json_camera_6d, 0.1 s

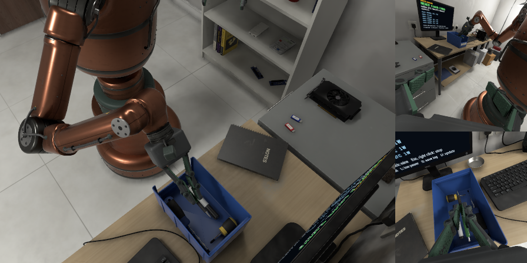R -12 168 760, 41 85 33, -79 51 -34, 9. L 96 -489 1111, -22 96 -16, -97 -19 17, 138. Camera 857, 0 -55 -84
{"right": {"position": [-0.012, 0.168, 0.760], "rotation": [0.454, 0.122, -0.882, -0.791, 0.511, -0.336], "gripper": 0.009}, "left": {"position": [0.096, -0.489, 1.111], "rotation": [-0.136, -0.195, -0.971, -0.967, -0.187, 0.173], "gripper": 0.138}}

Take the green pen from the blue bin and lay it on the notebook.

{"right": {"position": [-0.012, 0.161, 0.750], "rotation": [0.454, 0.123, -0.882, -0.792, 0.509, -0.337], "gripper": 0.007}, "left": {"position": [0.096, -0.488, 1.111], "rotation": [-0.137, -0.195, -0.971, -0.967, -0.187, 0.173], "gripper": 0.138}}
